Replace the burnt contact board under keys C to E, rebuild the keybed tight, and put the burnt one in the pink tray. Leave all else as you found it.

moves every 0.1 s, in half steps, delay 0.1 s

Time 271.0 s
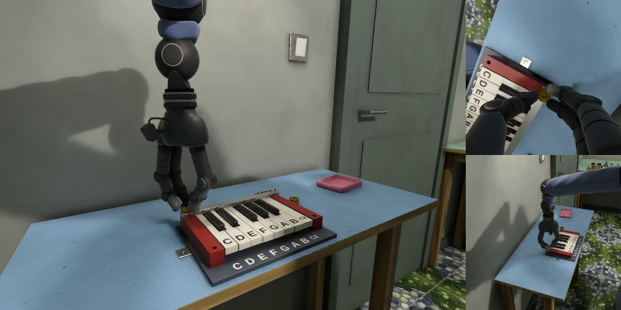C511 R474543360500600499430501572013t500480676i515515678m485516678e492412263

R501496498502594501500t500516493i500488495m500487495e503470518
R501496498503594500500
R501496498501596498500e504468524
R503496500500596500500
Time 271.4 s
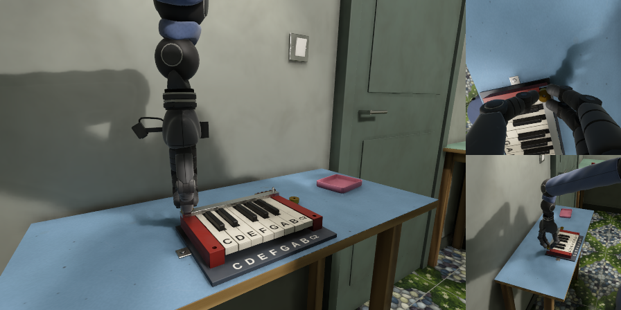C511 R474543360500600499495501600012t500481675i515515677m485516678e494404267

R503496500502598501500e504468529
R503498500503598500500
R503496500503600500500e506470528
R503498500503598500500
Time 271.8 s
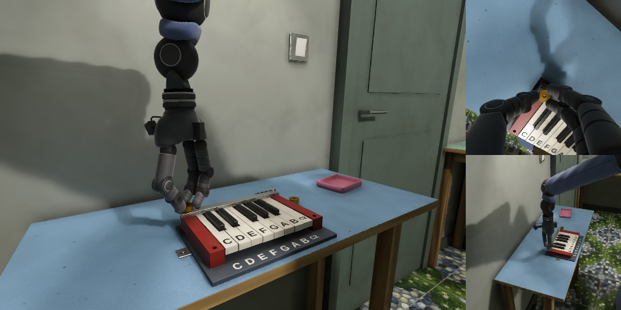C511 R474543360500600499572501569011t500482675i515514677m485515678e495396272

R503498500502598501500e506468533
R503498500502598501500
R503498500501598498500
R503498500501598498500t500511496i500493497m500490496e510470539
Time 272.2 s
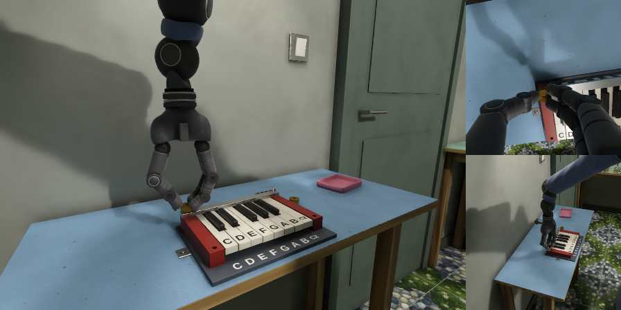C511 R474543361500600499599501510010t500482675i515514677m485515678e498387278

R503500500501600498500t500507498i500496499m500494498
R504498501501598498500t500503500i500499500m500497499
R504500501503598500500t500502500i500499500m500498499e510474542
R503500500503600500500
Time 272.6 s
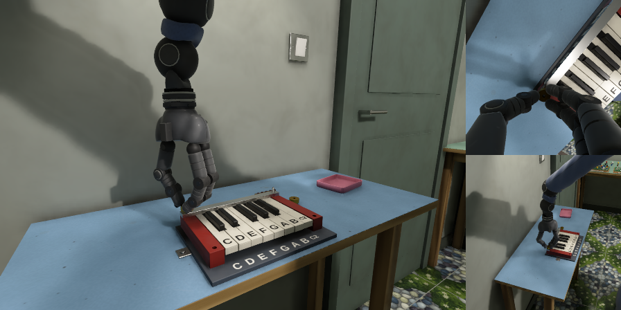C511 R474542361500600499579499439011t500481676i515514677m485515678e501379286

R504500501500598500500
R506500499500598500500i500499499e512476549
R506500499501600498500
R504500498501598498500e514478550
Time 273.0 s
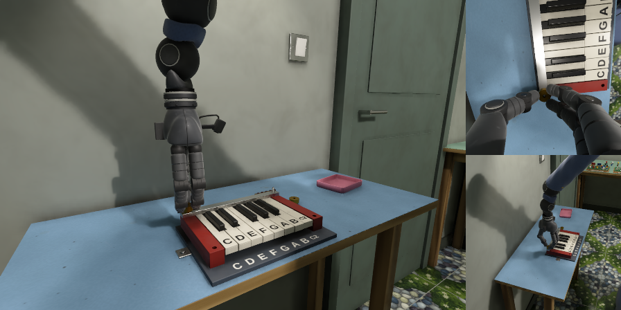C511 R474542361500600499505499400012t500481676i515515677m485516678e505372295

R504500498503598500500
R504500498503598500500
R504500498501598498500e516484557
R504500498500600500500i500499500
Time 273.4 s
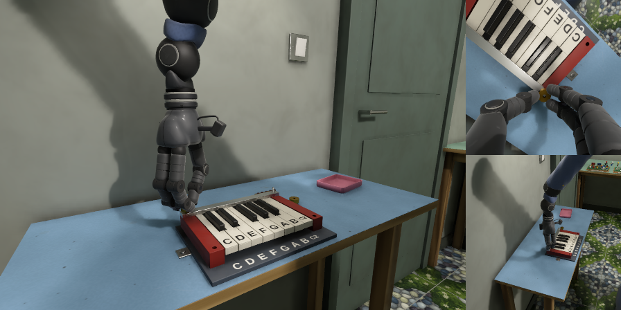C511 R474542361500600499436500424012t500481676i515515677m485516678e509365305

R503500500502598501500t500501500m500498500
R504500498503598500500t500499500i500501500m500501500
R504500498501580498500t500498500i500502500m500502500
R503500500500542500500t500497500i500503500m500503500e505502535
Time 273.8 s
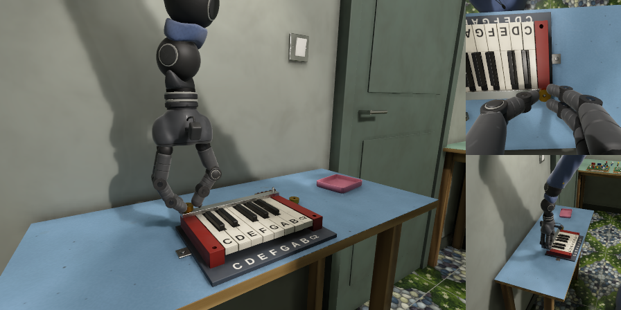C511 R474542360500600499403500477013t500481676i515515677m485517678e514361315

Rt500496500i500504500m500503500
Rt500496500i500504500m500503500
Rt500498500i500504500
R503496500500480500500i500503500
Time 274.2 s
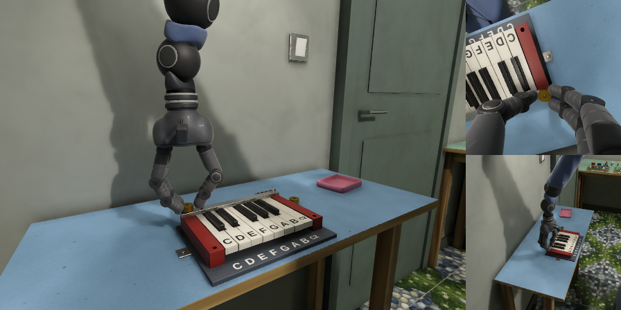C511 R474543360500600499401500488021t500476676i515519677m485520678e514360317

R503496500500440500500m500502500
R501496498500412500500t500499500i500502501m500503500
R500494500499404502500i500502501e473528460
R502494501499400502500i500502501
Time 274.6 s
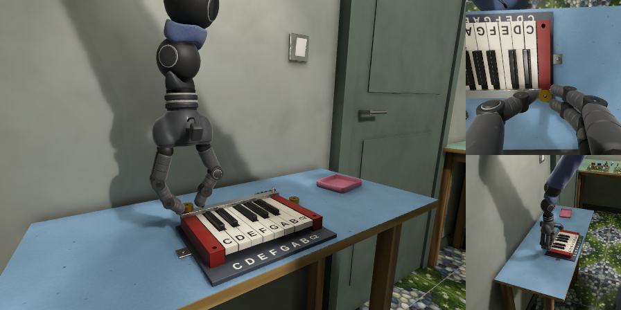C511 R474543360500600499418500443024t500476676i515522677m485523678e510364307

R502494501499400502500
R500496500500400500500e476536463
R501496498500402500500t500499501
R503494500497402500500i500501500
